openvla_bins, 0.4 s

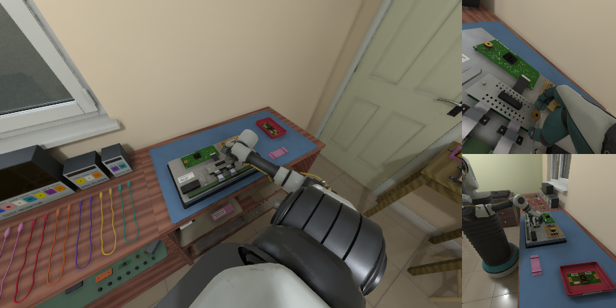R 1 17 839, 0 69 72, -51 -62 59, 42, tips 15 18 124, 24 76 125, 7 75 125, -10 40 61, -21 39 55. Base. Head -46 46. Camera 713, 0 -69 -72

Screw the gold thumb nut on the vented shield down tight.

125 125 131 128 128 128 114 128 128 128 128 128 128 128 128 128 128 128 130 129 128 131 128 128 128 128 128
